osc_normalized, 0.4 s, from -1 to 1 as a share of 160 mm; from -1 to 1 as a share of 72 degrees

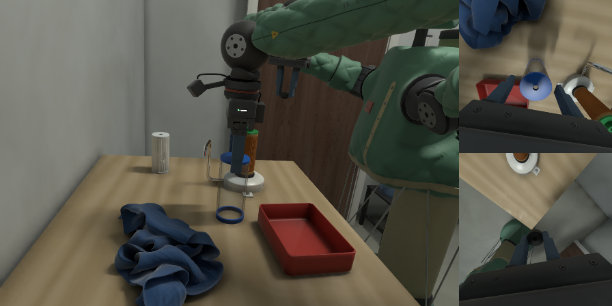R 517 159 226, 0 0 -100, 84 -55 1, 29. L 676 493 132, 0 0 -100, -1 -100 0, 81. Base. Camera 728 1070 339, -7 -94 -32, -100 4 8

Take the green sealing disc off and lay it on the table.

[-0.002, 0.000, 0.001, 0.000, 0.000, 0.000, 0.98, -0.056, -0.212, 0.389, -0.002, 0.001, 0.007, 0.26, 0.000, 0.000, 0.000]
